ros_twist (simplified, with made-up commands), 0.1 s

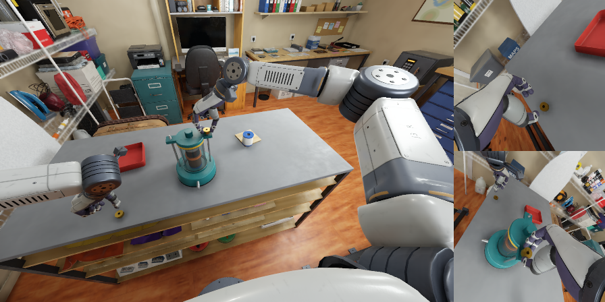R 582 -68 230, 0 0 -100, 30 96 0, 17, tips 16 31 124, 24 63 126, 6 62 125, -10 43 56, -22 42 51. L 448 301 87, 0 0 -100, -26 -97 0, 40, tips 15 -19 124, 23 -74 125, 6 -75 125, -10 -40 66, -21 -39 60. Base. Camera 128 -21 569, 68 -18 -71, -26 -97 0

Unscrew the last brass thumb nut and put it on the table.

right_twist: {linear: {x: 0.000, y: 0.000, z: 0.000}, angular: {x: 0.00, y: -0.02, z: 1.90}}
right_gripper: {position: 0.002}
right_thumb: {thumb_x: 0.000, thumb_y: 0.000, thumb_z: 0.000}
right_index: {index_x: 0.000, index_y: 0.000, index_z: 0.000}
right_middle: {middle_x: 0.000, middle_y: 0.000, middle_z: 0.000}
right_ring: {ring_x: 0.000, ring_y: 0.000, ring_z: 0.000}
right_little: {little_x: 0.000, little_y: 0.000, little_z: 0.000}
left_twist: {linear: {x: 0.000, y: 0.000, z: 0.000}, angular: {x: 0.00, y: 0.00, z: 0.00}}
left_gripper: {position: 0.041}
left_thumb: {thumb_x: 0.000, thumb_y: 0.000, thumb_z: 0.000}
left_index: {index_x: 0.000, index_y: 0.000, index_z: 0.000}
left_middle: {middle_x: 0.000, middle_y: 0.000, middle_z: 0.000}
left_ring: {ring_x: 0.000, ring_y: 0.000, ring_z: 0.000}
left_little: {little_x: 0.000, little_y: 0.000, little_z: 0.000}
cmd_vel: {linear: {x: 0.000, y: 0.000}, angular: {z: 0.00}}
